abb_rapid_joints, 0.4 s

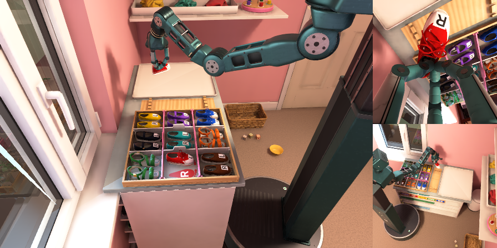R joints 14 59 69 -14 -89 -162, 659 -176 252, 0 0 -100, -80 60 0, 0, tips 0 -10 152, 5 3 151, -5 3 152. Torso joints 585. Base. Camera 280 766 758, 19 -74 -65, -97 -25 -1
MoveAbsJ [14.4,58.7,68.5,-14.3,-89.5,-162.0], vmax, fine, tool0;
g_MoveTo 0.0;
Set_thumb [0.0,-10.0,151.7];
Set_index [5.4,3.1,151.4];
Set_middle [-5.4,3.1,151.9];
Set_torso [585.2];
Set_base [0.0,0.0,0.0];

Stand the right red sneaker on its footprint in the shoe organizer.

MoveAbsJ [14.4,58.1,68.7,-14.3,-89.1,-161.9], vmax, fine, tool0;
g_MoveTo 37.8;
Set_thumb [0.0,18.1,132.7];
Set_index [-26.5,-15.9,120.5];
Set_middle [27.8,-16.4,118.8];
Set_torso [631.7];
